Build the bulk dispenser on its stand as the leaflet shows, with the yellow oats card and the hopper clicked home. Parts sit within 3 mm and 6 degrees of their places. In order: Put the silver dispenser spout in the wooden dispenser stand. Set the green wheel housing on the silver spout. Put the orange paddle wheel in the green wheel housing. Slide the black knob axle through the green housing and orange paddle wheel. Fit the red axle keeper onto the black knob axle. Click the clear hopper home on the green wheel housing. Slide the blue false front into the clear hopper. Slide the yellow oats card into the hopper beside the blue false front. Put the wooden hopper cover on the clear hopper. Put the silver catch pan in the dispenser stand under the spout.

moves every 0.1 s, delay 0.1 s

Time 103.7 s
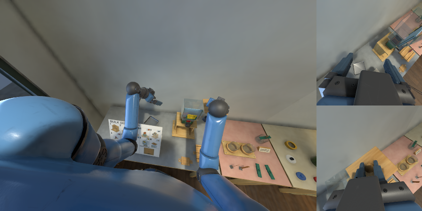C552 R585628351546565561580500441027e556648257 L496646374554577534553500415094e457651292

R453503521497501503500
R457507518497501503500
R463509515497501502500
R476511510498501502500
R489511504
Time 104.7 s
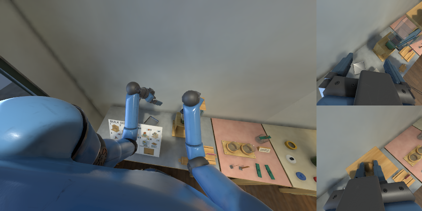C552 R561634362543571556579501438027e545643267 L496646374554577534553500415094e457651292

R499505499
R499511498500499499500
R500512498
R500509499
R500505500
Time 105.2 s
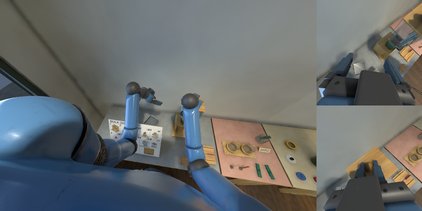C552 R561638361544570556579500439027e545644265 L496646374554577534553500415094e457651292

hold
hold
R500500500500500500517
hold
hold
hold
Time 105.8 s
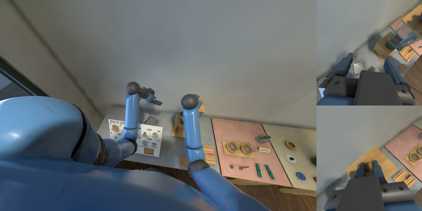C552 R561639361544570556579500439027e545645264 L496646374554577534553500415094e457651292

hold
hold
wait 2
R500486499 L488497508500496499500
R499473499499499500500 L475495516501491498500
R493474502499493500500 L466492520503487497500
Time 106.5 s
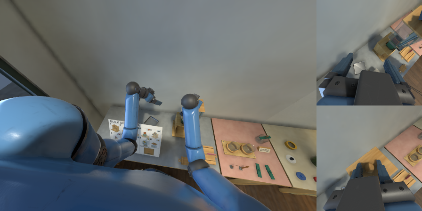C552 R561637361544570556579500439044e545644265 L494645375554576536555500417094e456651292

R486482503499487500500 L460489522503485497500
R480490503498484500500 L458486520503484497500
R476496504498482500500 L458484518504484497500
R474500505498482500500 L458484516504484497500
R473503505498482500500 L458484516503484498500
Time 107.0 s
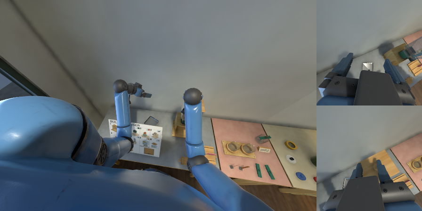C552 R553629363529572563591498460044e545642269 L473639386546571554576500435094e451650294

R471506505498481500500 L458485516503485498500
R470509504498482499500 L461486516504486498500
R470510504498482499500 L468488513503488498500
R471510504498482500500 L477491509502491499500
R471512503498482500500 L487495504
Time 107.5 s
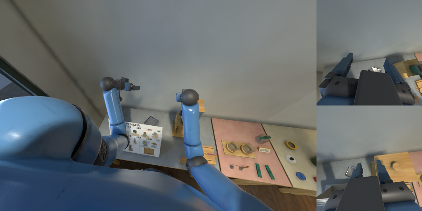C552 R537632365508575566600496493044e543642268 L452631394533565568591499458094e445648298

R471513503498481500500
R472514503498481500500 L501500500500500500500
R472514504498482500500
R471515503497482500500
R471516503498482500500
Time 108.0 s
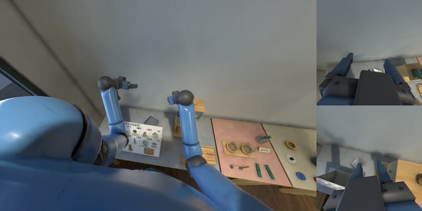C552 R520640368485577562596496529044e542642268 L448630396530565570592500461094e444648299

R472518503498482500500
R472518502498482500500
R471518502497482500500
R471519502497482500500
R470521502498482500500
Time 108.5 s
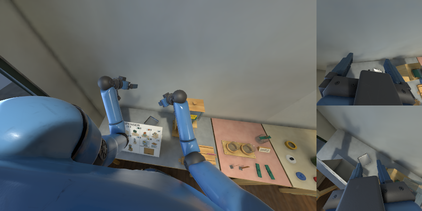C552 R504650369466580549580498560044e540639271 L448630396530565570592500461094e444648299

R470520503498483500500
R474518502498485500500
R480514502499489500500
R489508500499494500500
hold
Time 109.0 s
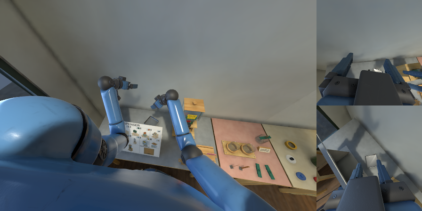C552 R490660371454582534559500581044e537635277 L448630396530565570592500461094e444648299

hold
hold
hold
hold
R500502500 L500502500
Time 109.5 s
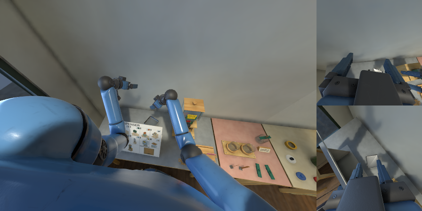C552 R489661371453582533558500582044e537634277 L448630396530565570592500461094e444648299

R500507500e500508500 L500507500e500508500
R500513500e500515501 L500513499e500515501
R500518500e500519500 L500518500e500519501
R500521500e500520500 L500521500e500520499
R500526500e500522499 L500526500e501522496
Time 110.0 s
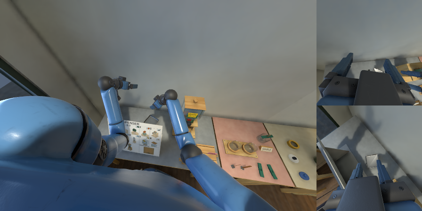C552 R489661371453582533558500581044e537633277 L448631396530565570592500461094e444647299

R500523500e500521499 L500523500e501521498
R500520499e500520500 L500519500e500520500
R500519499e500520500 L500518499e500520500
R500520500e500520500 L500520499e500520500
R500520500e500520500 L500521500e500520500
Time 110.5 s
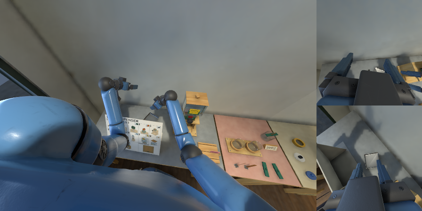C552 R489663371453582533558500582044e537634277 L448632396530565570592500461094e444647298

R500519500e500520500 L500519500e500520501
R500520500e500520500 L500519500e500520501
R500518500e500520500 L500518500e500520501
R500519499e500520500 L500519500e500520500
R500519500e500520500 L500520500e500520500
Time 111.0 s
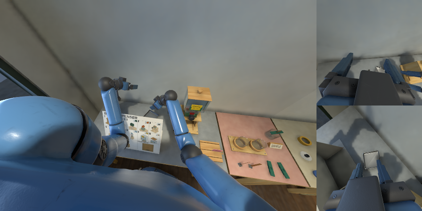C552 R489662371453582533558500581044e537634277 L448632396530565570592500461094e444647298

R500520500e500520500 L500520499e500520500
R500520500e500520500 L500520499e500520500
R500520499e500520500 L500520500e500520500
R500519499e500520500 L500519500e500520500
R500518500e500520500 L500518500e500520501
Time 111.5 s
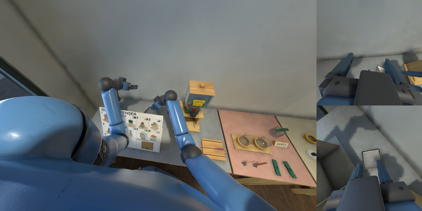C552 R489663371453582533558500582044e537634277 L448632396530565570592500461094e444647298

R500519500e500520500 L500518500e500520501
R500517500e500519501 L500516500e500519502
R500512500e500517501 L500512500e499516504
R500506500e500510501 L500507499e499510502
hold
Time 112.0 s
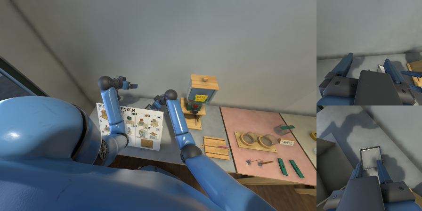C552 R489661371453582533558501581044e537634277 L448630396530565570592500461094e444647299

hold
hold
hold
hold
R503512510499500499478 L485494497499501500500
R506524520 L468488493499502500500
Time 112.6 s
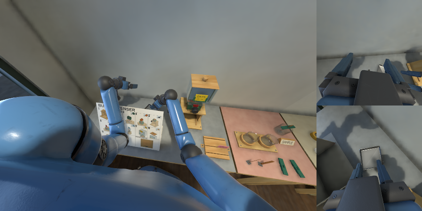C552 R489661371453582533558500582044e537634277 L448630396530565570592500461094e444648299

R509532525 L456486491499503499500
R510537526 L451486490498503499500
R511532521501500500500 L448487489
R510522514502500500500 L448489488
R506512507 L449492486501499501500
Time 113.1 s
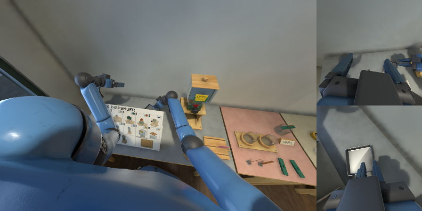C552 R493677383454583532558501582022e538626286 L425623391533566567590498457094e431643303

L451496485501497501500
L459497487501497500500
L470497490501497500500
L485498495501498501500
L497500499
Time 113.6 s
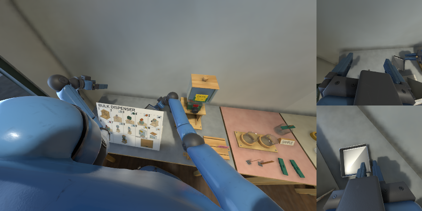C552 R495680385454582533558500582022e539625288 L401620384531565570592499461094e419640302

hold
hold
R499510500500500501500
R498520500
R499521500
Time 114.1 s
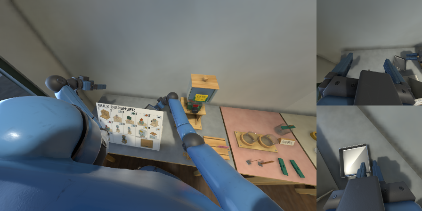C552 R495682385453582533558500582022e538625288 L400620384530565570592500461094e419640301

R500516500 L500500500
R500508500
R500502500
hold
hold
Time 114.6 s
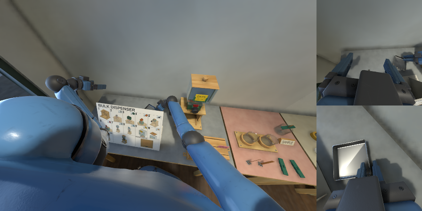C552 R494690385453582533558500582022e538623290 L400620384530565570592500461094e419640301

R500500500500500500478
hold
hold
hold
hold
hold
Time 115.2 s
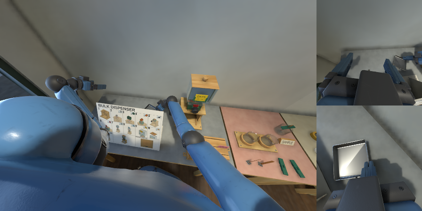C552 R494690385453582533558500582002e538622290 L400620384530565570592500461094e419640301

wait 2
R501487499499503500500
R502474498497506500500
R506467493495511499500
R510467487494515499500
R515470480494517499500
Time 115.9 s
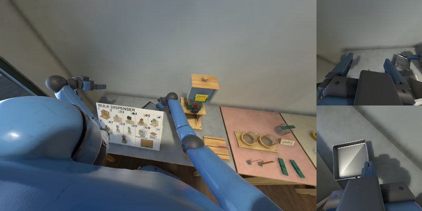C552 R496679383458584534568504573002e538627286 L400620384530565570592500461094e419640301

R519474474495518498500
R523480467496518498500
R527485462496518498500
R530490459497517498500
R532494457498516498500
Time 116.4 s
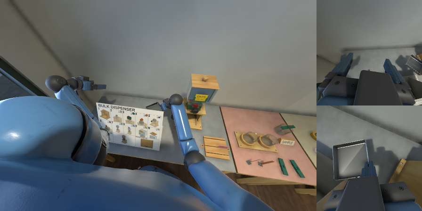C552 R509667366474588539589506546002e541640271 L400620384530565570592500461094e419640301

R533499456499516498500
R533502457499515497500
R535505458500514498500
R536508460501513498500
R538510462502513498500
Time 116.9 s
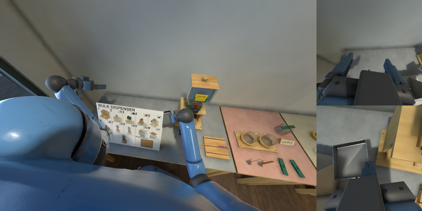C552 R528667342490589544598502519002e547651249 L400620384530565570592500461094e419640301

R540512464502513498500
R542515468503512499500
R543516474504511499500
R547517484505511499500
R548518494506510499500
